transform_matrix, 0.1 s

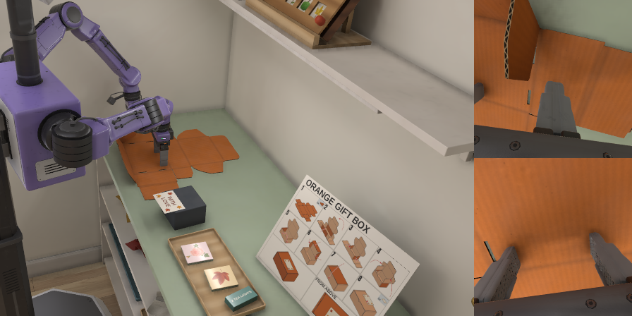R 525 111 815, 1 0 -100, 27 96 0, 88. L 517 300 849, 1 -20 -98, 27 94 -19, 0. Base. Camera -310 -1351 1874, 54 65 -53, 80 -59 9
right matrix: -0.964 0.267 0.008 0.525 0.267 0.964 -0.001 0.111 -0.008 0.001 -1.000 0.815; gripper: 0.088
left matrix: -0.964 0.266 0.010 0.517 0.258 0.944 -0.204 0.300 -0.064 -0.194 -0.979 0.849; gripper: 0.000
base: 0.000 0.000 0.000

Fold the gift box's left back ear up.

right matrix: -0.964 0.266 0.001 0.523 0.266 0.964 0.002 0.112 -0.001 0.002 -1.000 0.803
left matrix: -0.964 0.265 0.004 0.575 0.263 0.959 -0.100 0.313 -0.031 -0.095 -0.995 0.842
